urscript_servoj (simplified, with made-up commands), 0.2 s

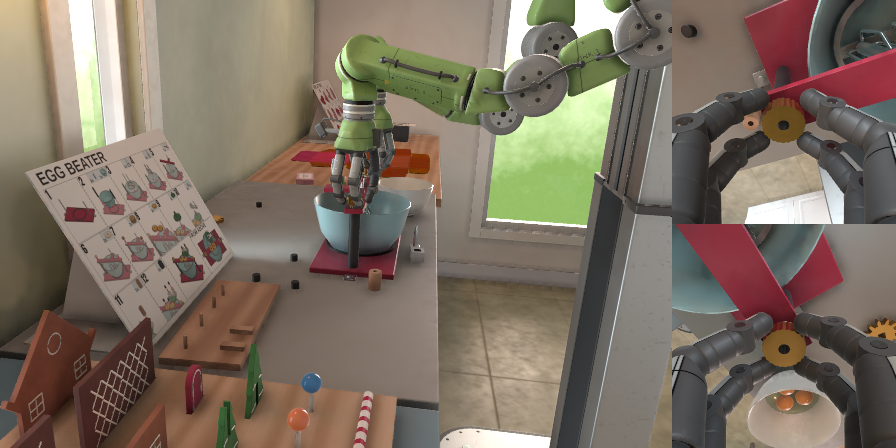R joints -6 -8 28 97 107 162 143, 436 -163 978, 0 0 -100, 87 -50 0, 14, tips 19 -15 146, 18 15 147, -18 15 146, -18 -15 146. L joints -14 -32 81 52 135 126 -142, 438 107 978, 0 0 -100, -37 -93 0, 21, tips 19 19 147, 18 -19 147, -18 -19 147, -18 19 147. Torso joints 846. Base. Camera 319 1184 1269, 14 -94 -31, -99 -15 3
right: servoj([-0.0992, -0.1356, 0.4913, 1.6973, 1.8712, 2.8321, 2.4910])
right: rq_move(227)
right: set_thumb([0.019, -0.015, 0.146])
right: set_index([0.018, 0.015, 0.147])
right: set_middle([-0.018, 0.015, 0.146])
right: set_ring([-0.018, -0.015, 0.146])
left: servoj([-0.2460, -0.5567, 1.4161, 0.9046, 2.3630, 2.2064, -2.4816])
left: rq_move(212)
left: set_thumb([0.019, 0.019, 0.147])
left: set_index([0.018, -0.019, 0.147])
left: set_middle([-0.018, -0.019, 0.147])
left: set_ring([-0.018, 0.019, 0.147])
set_torso([0.846])
set_base([0.000, 0.000, 0.0000])

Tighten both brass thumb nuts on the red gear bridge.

right: servoj([-0.0991, -0.1856, 0.5909, 1.6282, 1.9340, 2.7631, 2.0740])
right: rq_move(210)
right: set_thumb([0.018, -0.019, 0.146])
right: set_index([0.018, 0.018, 0.146])
right: set_middle([-0.018, 0.019, 0.147])
right: set_ring([-0.018, -0.018, 0.146])
left: servoj([-0.2468, -0.5229, 1.3385, 0.9777, 2.3351, 2.2537, -2.0302])
left: set_thumb([0.019, 0.018, 0.147])
set_base([0.000, 0.000, 0.0002])
